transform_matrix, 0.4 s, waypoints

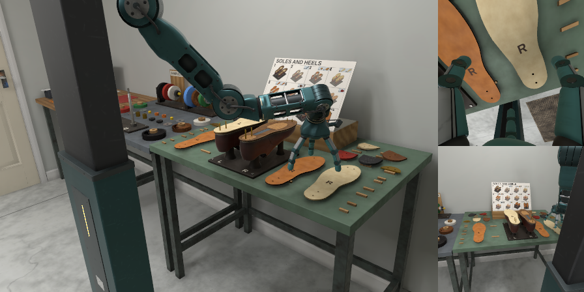R 490 -275 90, -1 1 -100, -80 -61 0, 148, tips 0 -84 152, 73 42 152, -73 42 152. Base. Camera -419 -834 553, 62 70 -35, 73 -68 -6
matrix: 0.606 -0.796 -0.007 0.490 -0.796 -0.606 0.011 -0.275 -0.013 -0.001 -1.000 0.090; gripper: 0.148; thumb: 0.000 -0.084 0.152; index: 0.073 0.042 0.152; middle: -0.073 0.042 0.152
base: 0.000 0.000 0.000

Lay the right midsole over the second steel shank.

matrix: 0.546 -0.838 -0.004 0.473 -0.838 -0.546 0.005 -0.301 -0.006 0.000 -1.000 0.060
